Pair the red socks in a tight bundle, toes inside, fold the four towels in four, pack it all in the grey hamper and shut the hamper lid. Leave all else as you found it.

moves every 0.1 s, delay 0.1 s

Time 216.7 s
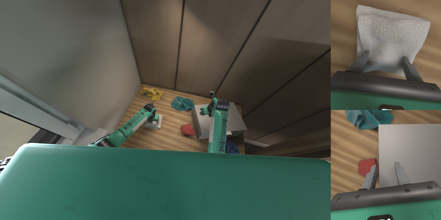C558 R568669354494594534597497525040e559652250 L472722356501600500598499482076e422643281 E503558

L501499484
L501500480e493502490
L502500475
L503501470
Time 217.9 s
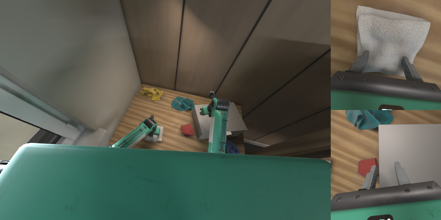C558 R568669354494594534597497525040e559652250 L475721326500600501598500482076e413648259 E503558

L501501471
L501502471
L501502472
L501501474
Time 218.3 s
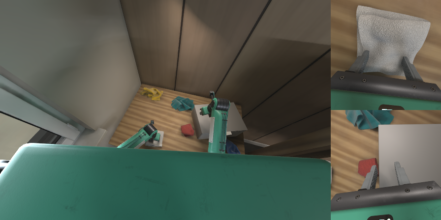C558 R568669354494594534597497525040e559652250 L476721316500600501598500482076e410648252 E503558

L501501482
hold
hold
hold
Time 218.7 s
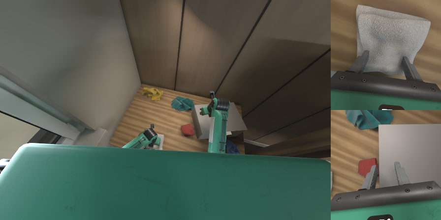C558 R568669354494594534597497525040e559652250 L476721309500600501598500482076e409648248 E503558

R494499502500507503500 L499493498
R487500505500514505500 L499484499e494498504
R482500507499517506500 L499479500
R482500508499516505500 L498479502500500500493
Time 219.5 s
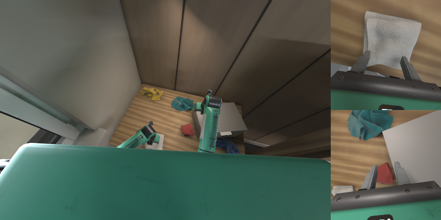C558 R559670359494594534599509493040e547650254 L476710311501600502599499484069e406647248 E503558

R489501506499510503500e509500507 L495489508504497499500
R496500502e520502502
Re525503500
R497499501500503502500e514501503 L499496503501499500493
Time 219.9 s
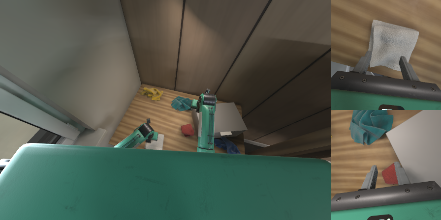C558 R554670362495594533597513478040e550650256 L474706314502600507599499488065e404647247 E503558

R489501506499510504500e494498508 L495490512503496499500
R482502511498515505500 L490485519505495498493
R479503513498516505500e479494513 L488484522506495498500
R480504513499516506500e489495513 L488485521507495498493
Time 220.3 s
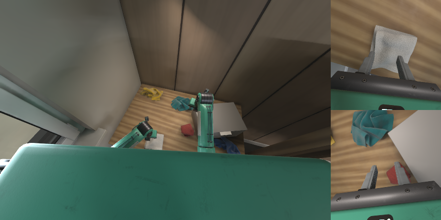C558 R550671365495595532593517466040e549649259 L471702319503599511600498492051e403646248 E503558

R482504512499516506500e496496513 L490486520507494498500
R484505512498516506500e499496513 L493487517506494498496
R485506512498516505500e500496514 L495488515506495498500
R485508513499516505500e502496514 L495489514505496498500
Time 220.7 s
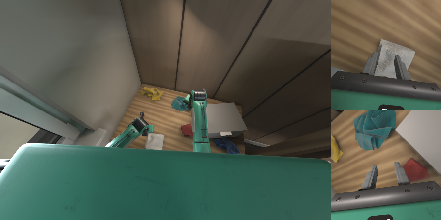C558 R542673370494595530581523445040e547648264 L467697328504598520600495500040e401645249 E503558

R486512513499515505500e503497513 L495490512504496499500
R486516513499515505500e505496514 L496490511504496499500
R487520513498515505500e506496514 L497491510504497498500
R487523514498515505500e505495515 L497491510504497498500
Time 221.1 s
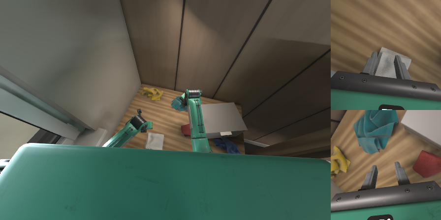C558 R536678376494595529565526428040e548646269 L465693333505596527600493506040e400645249 E503558

R487527514499515505500e504495515 L498492509503497498500
R488531514499515505500e498494515 L498493509503496498500
R488534514499514505500e500493517 L498493508504496498500
R488535515499514505497e500491520 L499494507504497499500
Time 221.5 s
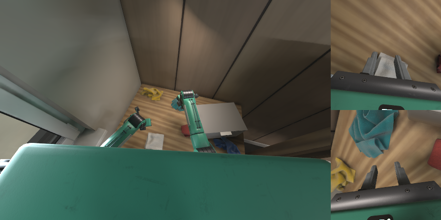C558 R530690382494596528545527415040e549644275 L464690337507595531599490510040e400645250 E503558

R490536515498515505497e496488522 L500494506504497499500
R492529511499512504500 L500496504503497499500
R496514505500506502500
L501499499
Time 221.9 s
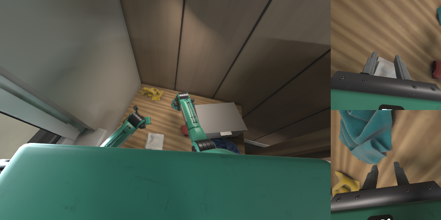C558 R525704388493596526526527407037e547640283 L463688340507593537598487514040e400645249 E503558

hold
hold
hold
hold
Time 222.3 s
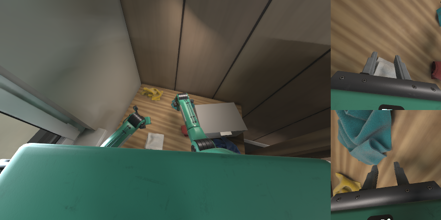C558 R525705389493596527524528407037e547640283 L463688340507593537598487514040e401645249 E503558

hold
hold
R502499499
hold
hold
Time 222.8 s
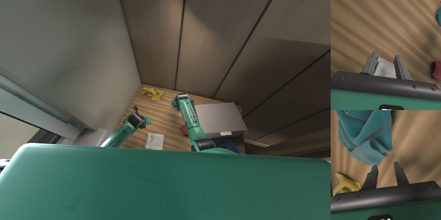C558 R526705389493596527524528407037e547640283 L463688340507593537598487514040e401645249 E503558

hold
Le507503497
Le520508488
L501499499e530511481
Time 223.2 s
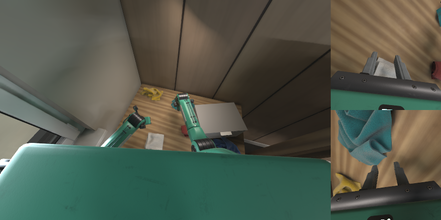C558 R526705389493596527524527407037e547640283 L463688340507593537598487514040e402646248 E503558

Le535511480
Le537510481
Le536508483
hold
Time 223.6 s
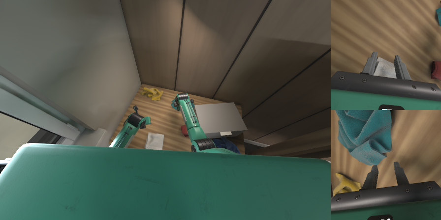C558 R526705389493596527524528407037e547640283 L463688340507593537598487514040e415650240 E503558

hold
hold
hold
R498496505495499499500
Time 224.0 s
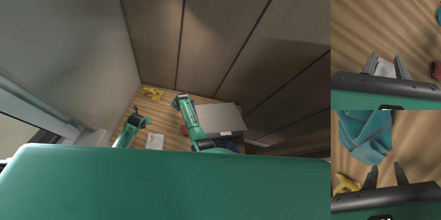C558 R526705389493596527524528407037e547640283 L463688340507593537598487514040e420651237 E503558

R496494511491497497500
R495491516489496497500
R495493514489496497500
R496493509493498498500 L500499499
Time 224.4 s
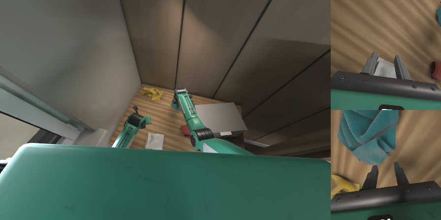C558 R524704394496599514529515405037e545633294 L463688340507593537598487514040e420651237 E503558

hold
hold
hold
R502500499
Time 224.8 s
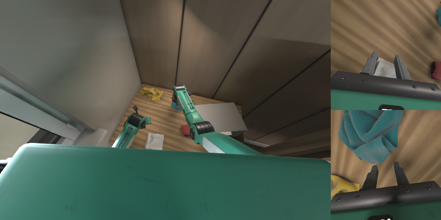C558 R523702395497599510530510405037e544627300 L463688340507593537598487514040e420651237 E503558

R501505500e501502504 L500505500e504506501
R501512500e501511503 L500513500e504514501
R500520499e500518503 L501521499e502521501
R501525498e500519504 L501524499e500523501
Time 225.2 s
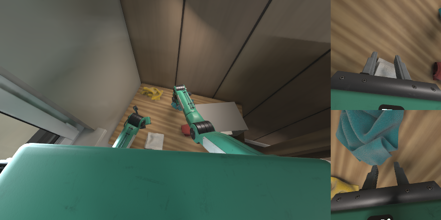C558 R523703395497599510530511405037e545626301 L463688340507593537598487514040e421650237 E503558

R500525498e500518504 L501525498e500522501
R501521498e500518503 L500522498e500521501
R501517499e500518503 L500518499e501521502
R500512499e500519501 L501512499e501521503
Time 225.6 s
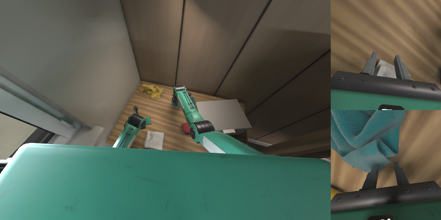C558 R523704395497599510530511405037e545626301 L463690340507593537598487514040e420650237 E503558

Re500511501
hold
hold
L500500499
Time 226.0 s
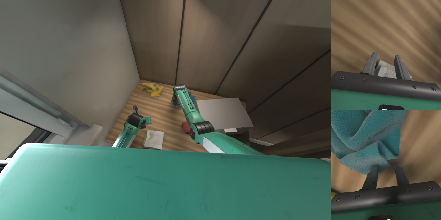C558 R523702395497599510530511405037e545628300 L463688340507593537598487514040e421651237 E503558

R501499499
hold
R501500498500500500504
R500502495
R500503493500500500503
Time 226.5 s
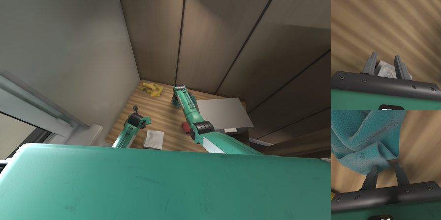C558 R523703395497599510530510405041e545627300 L463688340507593537598487514040e421651237 E503558

R500504494
R500506497
R500507498
R500506499
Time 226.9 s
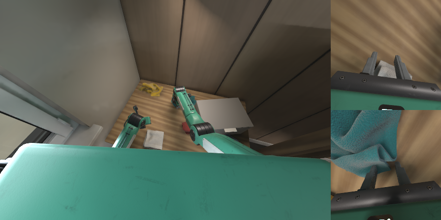C558 R523705394497599510530510405042e545628299 L463688340507593537598487514040e421651237 E503558

hold
hold
hold
hold
R499499499500506500500
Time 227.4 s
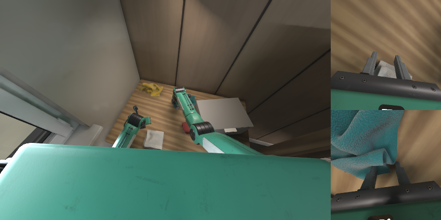C558 R523706394497599510530510405042e544628300 L463688340507593537598487514040e421651237 E503558

R498499499500511500500
R497499498500514500500
R498499498500514500500
R498499498500513500500
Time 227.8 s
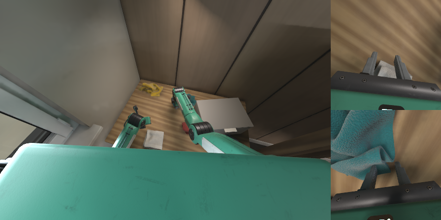C558 R522706394499599510515510402042e543628300 L463688340507593537598487514040e421651237 E503558

R499499499500511500500
R500500499
R501501499
hold
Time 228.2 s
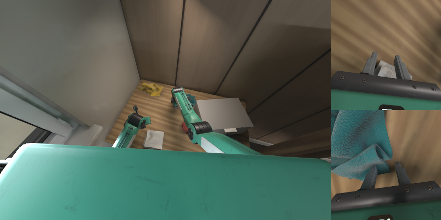C558 R521707394500600510503510401042e542627300 L463688340507593537598487514040e421651237 E503558

hold
R501502499
R501502500501500500494
R501502501
R501502502501500500492
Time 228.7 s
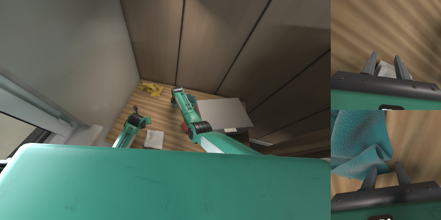C558 R521707394500600510503510401037e542627301 L463688341507593537598487514040e421651237 E503558

R501502503
R501502503500500500490
R501502503501500500490
R501502502501500500490
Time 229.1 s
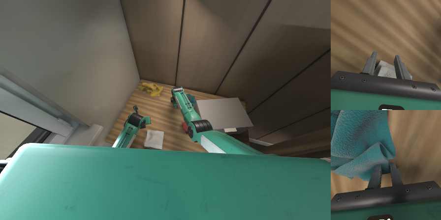C558 R521707395500600510503510401020e542625303 L463688341507593537598487514040e421651238 E503558

R502502501
R502502500499500500495
R502502501499500500495
hold
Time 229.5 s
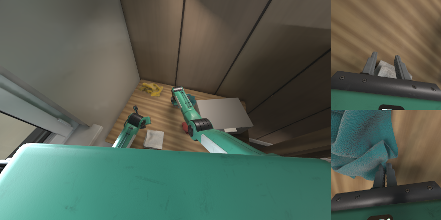C558 R521707397500599511503511401005e542624304 L463688341507593537598487514040e421651238 E503558

R501503499
hold
hold
hold
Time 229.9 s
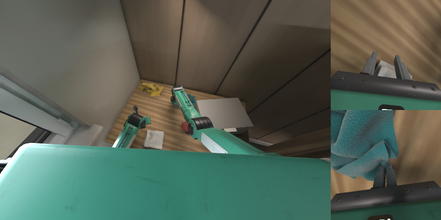C558 R521707397500599510503510401005e542623305 L463688341507593537598487514040e421651238 E503558

R501501499 L501497500
R501494499e500490502 L501491500e500492501
R501485498e500482501 L501482499e500483501
R501475498e501477500 L500474499e500477501
R501471498e501478499 L500472498e501477502
